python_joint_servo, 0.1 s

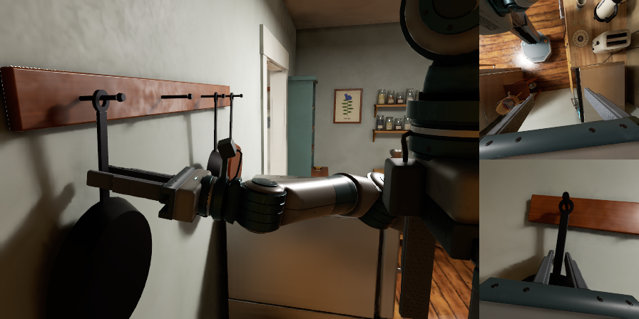R joints 117 -13 -101 42 -156 46 89, 906 190 1737, 97 16 18, 16 -99 1, 28. L joints 158 43 -123 82 -47 115 -146, 473 372 1651, 0 0 -100, 0 100 0, 128. Torso joints 932. Camera 563 617 1857, 25 -95 -19, -97 -25 -2
right.servo_j([2.047, -0.231, -1.766, 0.741, -2.731, 0.796, 1.549])
right.gripper.move(0.028)
left.servo_j([2.765, 0.755, -2.146, 1.427, -0.814, 2.012, -2.548])
left.gripper.move(0.128)
torso.move(0.932)

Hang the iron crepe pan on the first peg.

right.servo_j([2.044, -0.230, -1.764, 0.743, -2.732, 0.798, 1.555])
right.gripper.move(0.050)
left.servo_j([2.764, 0.755, -2.147, 1.425, -0.815, 2.012, -2.550])
